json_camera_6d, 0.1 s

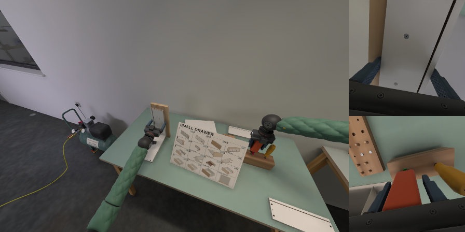R 524 196 791, 0 78 62, 94 22 -28, 64. L -123 47 944, 34 -65 68, -94 -21 27, 100. Base. Camera 802, 0 -78 -62
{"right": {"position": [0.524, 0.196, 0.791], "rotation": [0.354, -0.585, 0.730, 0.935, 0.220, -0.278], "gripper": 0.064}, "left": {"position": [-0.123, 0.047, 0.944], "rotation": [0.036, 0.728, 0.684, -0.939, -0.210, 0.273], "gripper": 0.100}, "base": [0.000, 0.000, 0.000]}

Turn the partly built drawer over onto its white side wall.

{"right": {"position": [0.524, 0.196, 0.791], "rotation": [0.355, -0.585, 0.729, 0.935, 0.219, -0.279], "gripper": 0.064}, "left": {"position": [-0.123, 0.046, 0.943], "rotation": [0.041, 0.725, 0.687, -0.939, -0.207, 0.275], "gripper": 0.090}, "base": [0.000, 0.000, 0.000]}
